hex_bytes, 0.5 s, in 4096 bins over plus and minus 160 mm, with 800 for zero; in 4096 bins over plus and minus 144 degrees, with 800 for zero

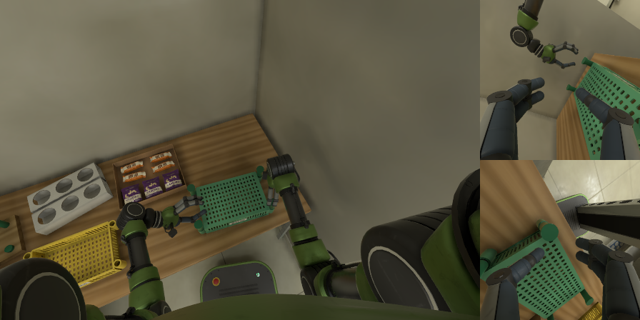R 125 852 322, -3 93 -36, -7 -36 -93, 48, tips 0 -33 145, 12 32 147, -12 32 146. L -149 791 260, 93 4 36, 8 94 -32, 48, tips 0 33 145, 12 -32 147, -12 -32 146. Base. Camera 1021, 0 86 51, 100 0 0

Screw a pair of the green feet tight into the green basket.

7F58098037FE8038019F78008008008008008008008008007FC8017EE8008008009E68008008008008008008008008008026E0801
